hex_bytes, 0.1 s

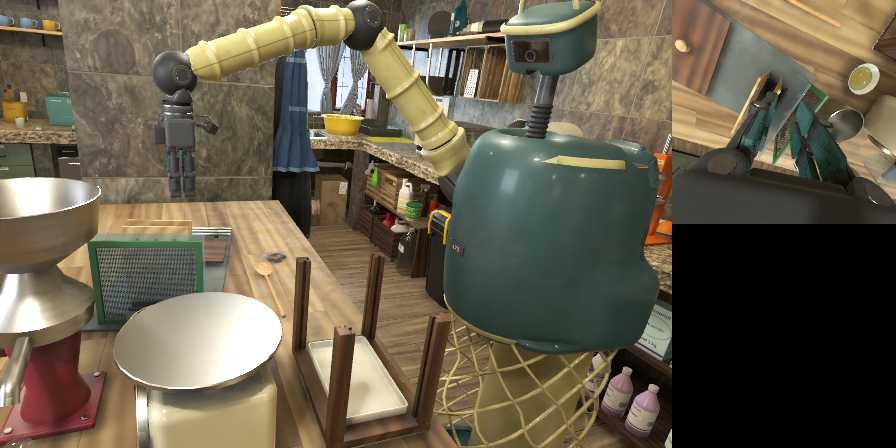R -318 251 872, 1 100 0, 42 0 -91, 28. Base. Camera 557, 3 34 94, 100 -8 0

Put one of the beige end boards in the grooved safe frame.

75872B80681A7FC8CFC08800800800
